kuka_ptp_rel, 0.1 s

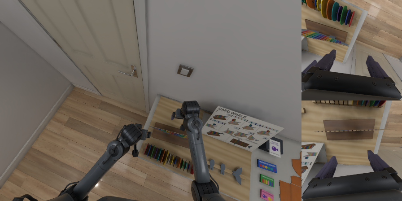R joints 2 0 -13 101 1 -104 12, 435 -160 285, 0 0 -100, 0 100 0, 94. L joints -13 12 -33 129 -4 -101 36, 308 78 342, 19 -7 -98, 6 100 -5, 94. Torso joints 772. Base. Camera 218 8 1040, 39 5 -92, 13 -99 0

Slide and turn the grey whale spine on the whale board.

L: PTP_REL {A1 2.92, A2 1.04, A3 -4.51, A4 -0.69, A5 -0.96, A6 1.59, A7 4.55}
